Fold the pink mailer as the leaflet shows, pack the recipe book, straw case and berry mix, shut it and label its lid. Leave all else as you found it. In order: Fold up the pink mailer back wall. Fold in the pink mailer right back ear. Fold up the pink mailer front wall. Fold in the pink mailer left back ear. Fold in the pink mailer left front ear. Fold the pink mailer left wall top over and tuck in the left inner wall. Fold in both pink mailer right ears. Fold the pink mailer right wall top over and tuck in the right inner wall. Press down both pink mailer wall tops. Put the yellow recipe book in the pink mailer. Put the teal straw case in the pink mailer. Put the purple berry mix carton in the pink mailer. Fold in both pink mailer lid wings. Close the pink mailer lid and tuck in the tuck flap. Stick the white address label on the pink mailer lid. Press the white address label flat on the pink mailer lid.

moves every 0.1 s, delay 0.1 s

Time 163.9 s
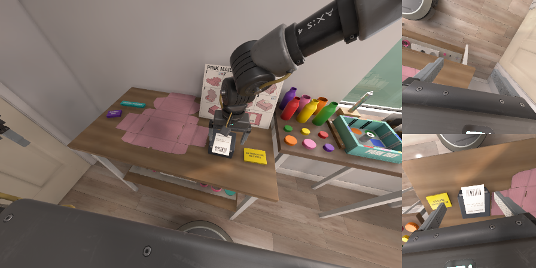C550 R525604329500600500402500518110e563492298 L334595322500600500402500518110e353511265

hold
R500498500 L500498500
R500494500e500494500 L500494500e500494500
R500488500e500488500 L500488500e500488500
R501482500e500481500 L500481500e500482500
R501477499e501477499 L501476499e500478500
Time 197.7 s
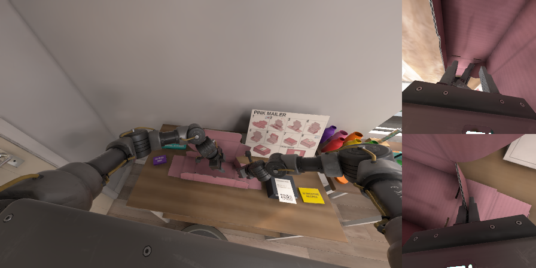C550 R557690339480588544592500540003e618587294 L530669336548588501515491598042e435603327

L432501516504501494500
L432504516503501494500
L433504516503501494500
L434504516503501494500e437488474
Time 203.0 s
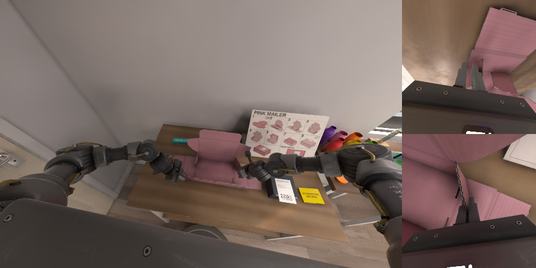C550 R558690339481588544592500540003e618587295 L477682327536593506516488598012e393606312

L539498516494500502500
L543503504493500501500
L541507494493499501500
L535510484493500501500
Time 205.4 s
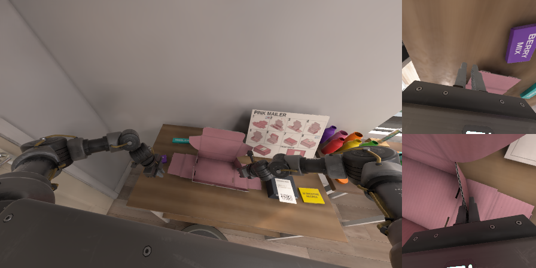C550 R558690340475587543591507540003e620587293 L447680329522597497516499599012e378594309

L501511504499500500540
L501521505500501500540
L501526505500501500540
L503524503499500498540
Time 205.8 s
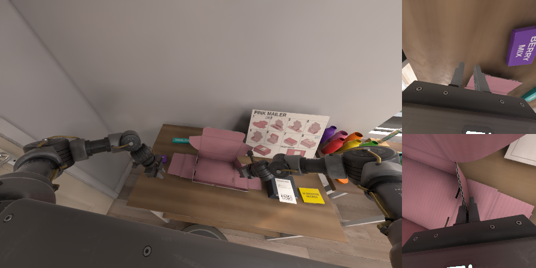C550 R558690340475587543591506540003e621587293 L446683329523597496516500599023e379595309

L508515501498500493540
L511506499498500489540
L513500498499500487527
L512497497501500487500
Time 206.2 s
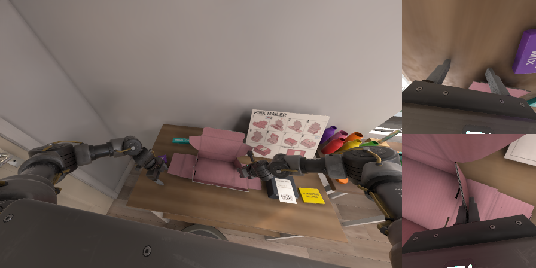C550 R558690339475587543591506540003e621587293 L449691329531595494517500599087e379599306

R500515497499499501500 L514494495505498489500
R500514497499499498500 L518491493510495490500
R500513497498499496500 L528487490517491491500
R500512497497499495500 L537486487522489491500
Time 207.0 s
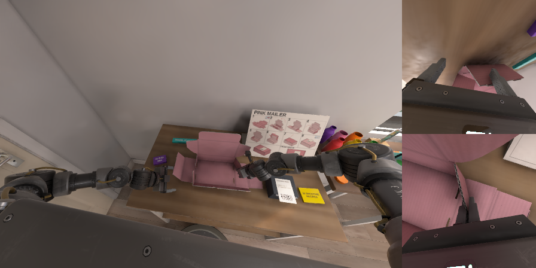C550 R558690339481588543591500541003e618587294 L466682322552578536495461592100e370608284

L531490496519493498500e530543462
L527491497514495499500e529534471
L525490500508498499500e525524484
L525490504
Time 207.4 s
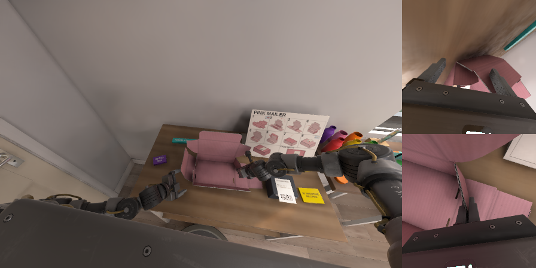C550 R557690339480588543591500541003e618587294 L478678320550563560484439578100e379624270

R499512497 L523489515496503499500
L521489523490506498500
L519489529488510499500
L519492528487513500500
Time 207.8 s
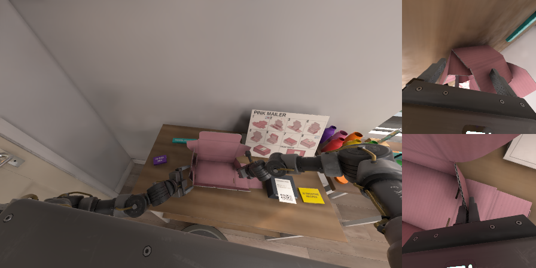C550 R557690339481588543591500541003e618587295 L487674324553564557485441580100e384626276

L521495524488515502500
L520500518490515505500
L519505511492514506500
L517508507493512507500
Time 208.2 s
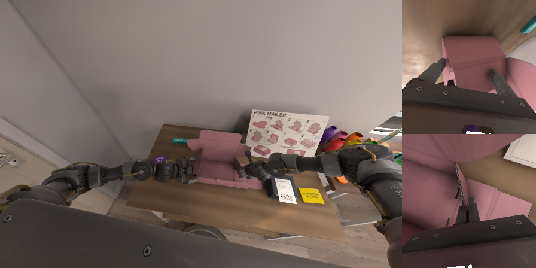C550 R558690339481588543592500540003e618587294 L495671332559572536502454589100e389616298

R500512497 L518510505492506510500
R500512497 L517510505491500514500
L516510503489496517500
L512510500489497519500
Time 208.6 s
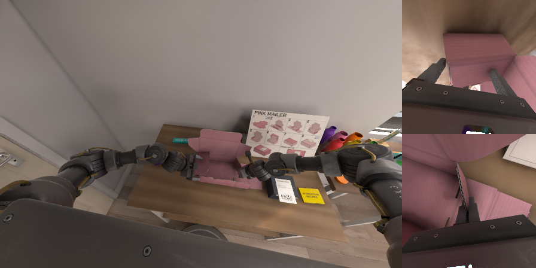C550 R558690339482589543592499540003e618587295 L500674334551583523516465592100e402612311

L502512493497508520500
L490514487505522520500
L481516490513535520500e513491511
L478516500517542520500e506489510
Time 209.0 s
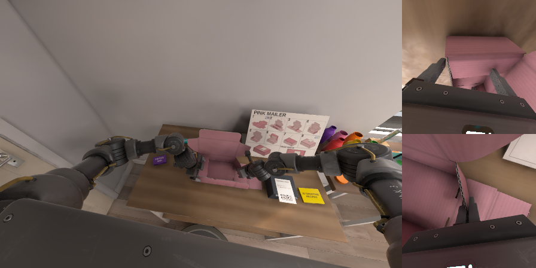C550 R557690339482589542592499540003e617587295 L500677331530594517532473591101e417609320

L480515516521546521500e505487511
L484513530523546523500
L490507540523545524500
R499511497 L493502542521543526500
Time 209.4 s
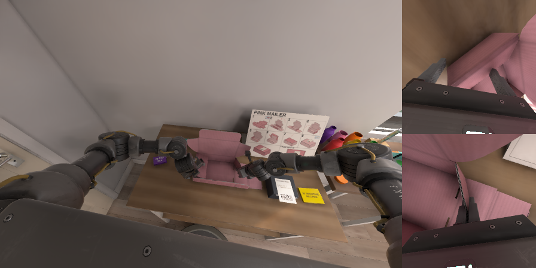C550 R558690339482589542592499540003e618587295 L494682336518593530582469547100e420604325

R500506497495499501500 L496497535518539526500
R500500497492499501500 L498495524515533522500
R500499497 L500496513509521514500
L499499504504509506500
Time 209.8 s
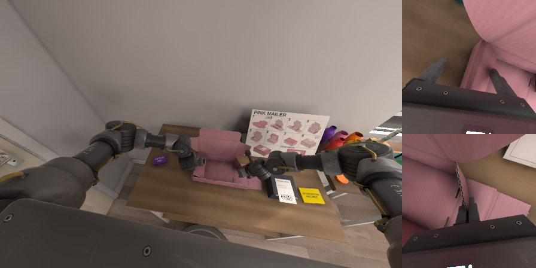C550 R557689339481590539591501540003e617586295 L492680349510588547599494491100e426596330

hold
hold
L500501500
L501502501500500501460
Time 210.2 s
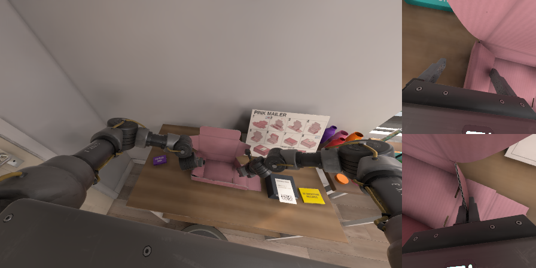C550 R557689338481591536591503541003e617585296 L492680350509586549598500483100e427595331

L503505502500501501460
L505508502500502500460
L505509501500502500460
L504507500500501500460
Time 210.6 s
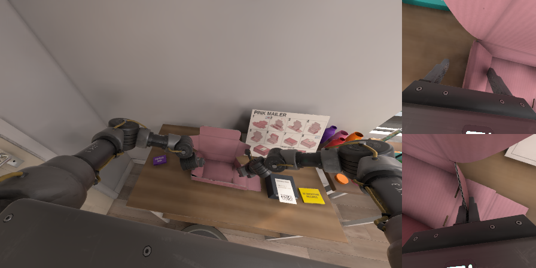C550 R557689338481591536591503541003e617585295 L493681350509587549598500482087e428595331

L502505500500500500460
L500503500500500500460
L498501500500500501463
L498499500
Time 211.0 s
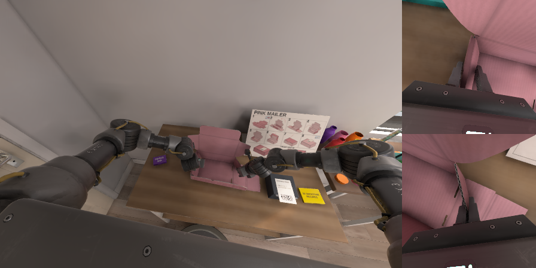C550 R557689338480591536591504541003e617585295 L494684350510586549598500481023e429596330

L499498500
L500497501
L501496501
hold
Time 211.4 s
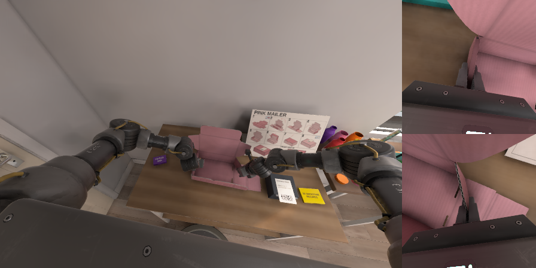C550 R557689338480591536591504541003e617585295 L493683350510586549598500480009e429596330

L501498500
hold
hold
L501504500500500499508
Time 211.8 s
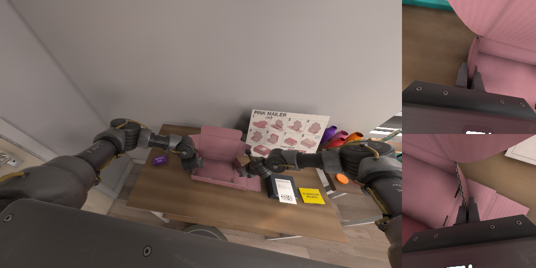C550 R557689338479591537591504541003e617585295 L493682350509587549598501480009e429596330

L500509500
R499501500499499499500 L499514499
L499517499
L500520499
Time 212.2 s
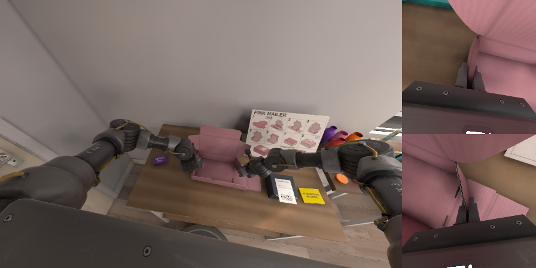C550 R558689338481591536591503541003e617585296 L494685351510586550598500480009e429596330

L500519499
L500519500
L500521501
L500521501
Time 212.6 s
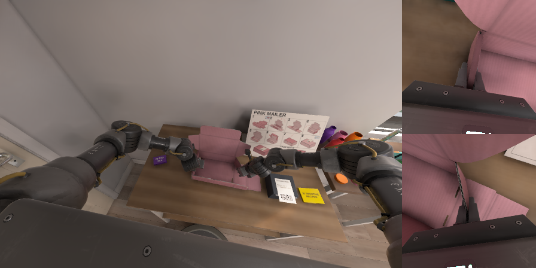C550 R558689339481591536591503541003e617585297 L494688351509588546598500480010e429598331

R499502501 L500521502
hold
R500502503499500500500 L500501503500500500500
hold
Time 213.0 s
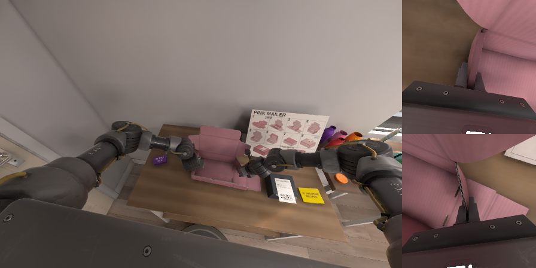C550 R558689339481591537591503541003e617585297 L493689351509590543598500480010e430598331

hold
hold
hold
R500502499499500500510 L500501500502500500490
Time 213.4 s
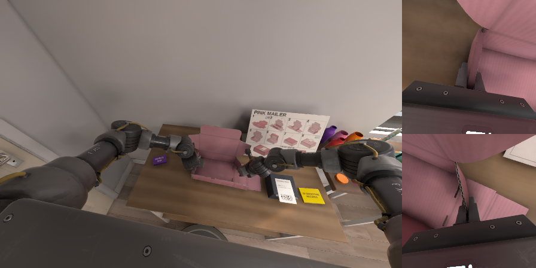C550 R558689338481591536591503540003e617585296 L493688350509590542598500480009e430597330

hold
hold
hold
R499491499 L499502501
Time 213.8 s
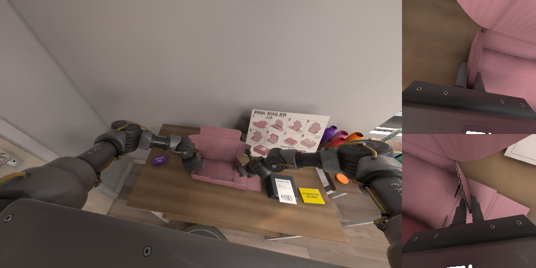C550 R558690338481591536591503540013e617585295 L493688350509590543598500479009e429597330

R499472494 L496502500
R497459491500503501500 L491502500
R493460491499509504500 L485502500502500500500
R488470493497517508500 L482502499
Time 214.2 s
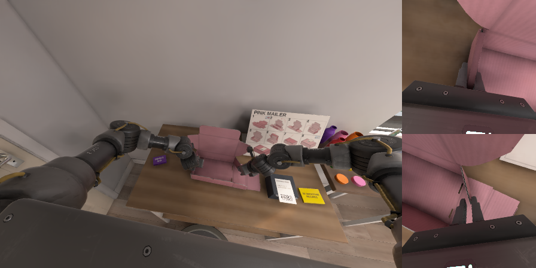C550 R557679336481591536592504538013e619580295 L492688350509590543598500480009e428597329

R484481497496524512500 L480502499
R485488500495529514500e499504499 L482502499
R489493502495533515500e500508497 L486502500
R493494503495534516500e503509494 L491502500
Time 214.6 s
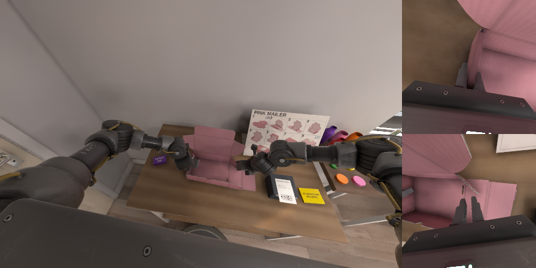C550 R552671335479590538598521505013e621578295 L486688350509590543598499480009e422596329

R499495503494534517500e507509491
R502496504493533517500e509507490
R503497505492532518500e509507489 L498502500
R504497507491530518500
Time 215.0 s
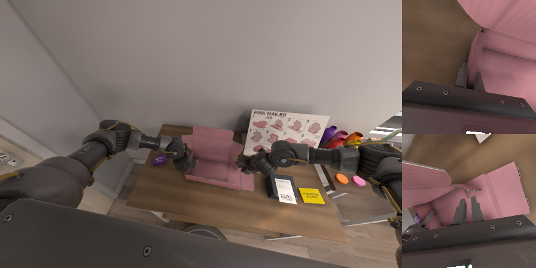C550 R551670336477588541585538465013e623581292 L484688350509590543598499480009e420596329

R505498509489528519500
R506499511488526520500
R507501512488525521500
R508501513487524521500
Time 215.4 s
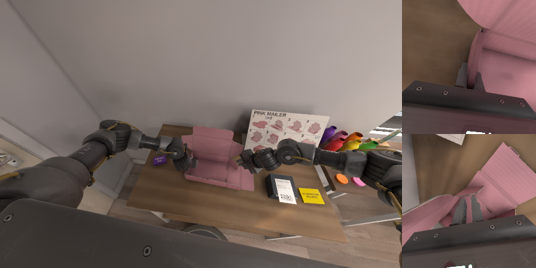C550 R553669339470587539553549430013e627584287 L484688350509590543598499480009e420596329

R508500513487523521500
R508500514487523522500
R508501513487523521500
R507506512488521519500
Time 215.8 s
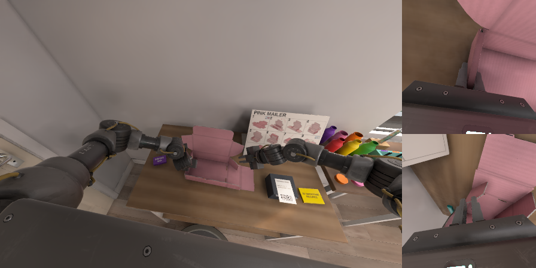C550 R556669344457583536513544411013e630587282 L484688350509590543598499480009e420596329

R504515509491517516500
R498524502496512510500e496519491
R490526492503507503500e496521489
R482522483509503496500
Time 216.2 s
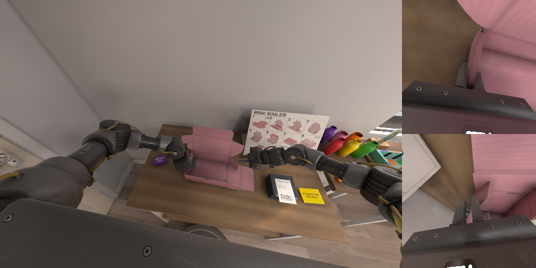C550 R557676347448577538480532407013e630593278 L484688350509590543598499480009e420596329

R475512477513502493500
R469504479515502492500
R464502486516503491500
R462504497514503491500
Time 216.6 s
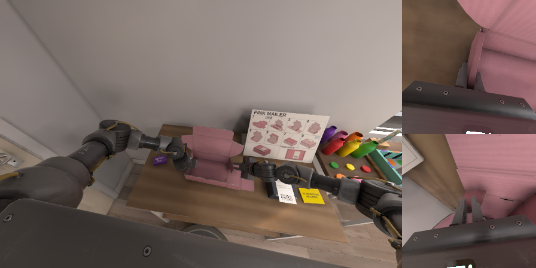C550 R547680340456573552481550415012e628602273 L484688350509590543598499480009e420596329

R462506508511504492500
R466506518507504493500e464519517
R472504525503504494500e466510522
R482501525501503496500e474503520
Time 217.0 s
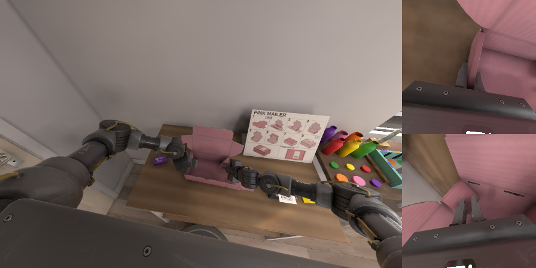C550 R534682343467570564483562423013e617612275 L484688350509590543598499480009e420596329

R491501515
R498500505
hold
hold
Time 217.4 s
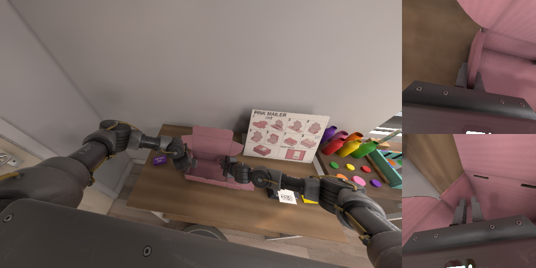C550 R531682348470570564483563424013e610613280 L484688350509590543598500481009e420596329

hold
hold
hold
R499499500
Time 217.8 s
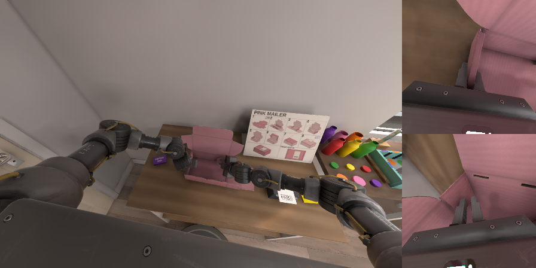C550 R530682348470570564483563424012e610613280 L484688350509590543598500480009e420596329

hold
hold
hold
R506485493500499501500
R512471484500497503500
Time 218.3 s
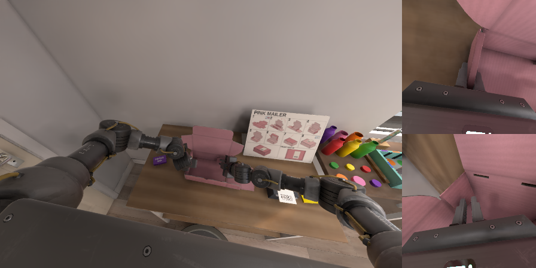C550 R530682348470570564483563424013e610613280 L484688350509590543598500480009e420596329

R518463474497497503500
R518466465493498502500e534475492
R515476455487500501500e526475498
R511489447481501500500e515477505
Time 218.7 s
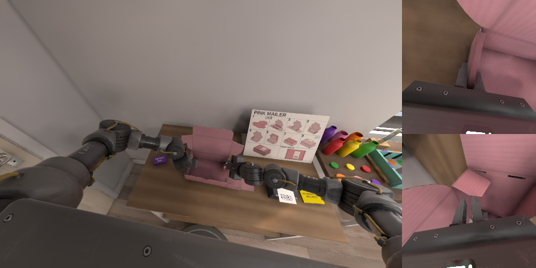C550 R535671341466571562483560422013e622606276 L484688350509590543598500480009e420596329

R509497443478502499500e507480511
R509498441478502498500e502480515
R510499440478503498500e499481517
R510502444479503498500
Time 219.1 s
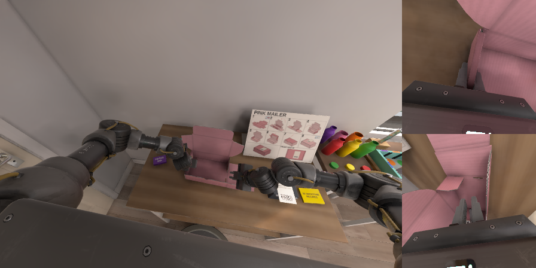C550 R539666317467585542481537409013e626598279 L484688350509590543598499480009e420596329

R509521461484502498500
R508541482490500498500
R513547503495500499500
R519535519498500500500
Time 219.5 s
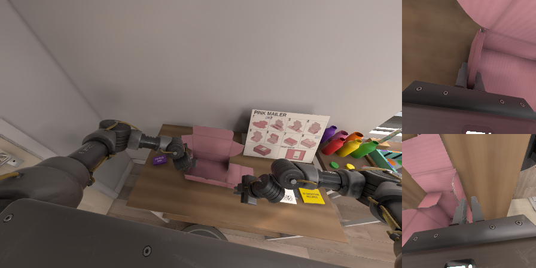C550 R543673302469592523480518404013e626598279 L484688350509590543598499480009e420596329

R519520531497500501500
R512509537496500501500
R501503541495500501500
R490504540494500501500e476493530
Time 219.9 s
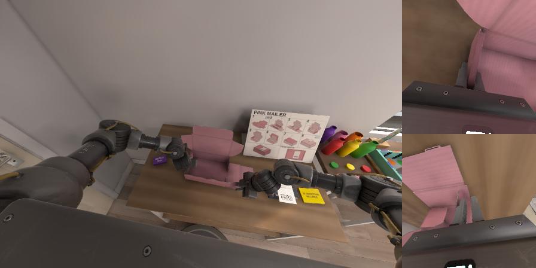C550 R549683312469593519480513403012e627600277 L484688350509590543598500480009e420596329

R479504535494500501500
R470505528494501501500
R462506517493501501500
R459506507493500501500
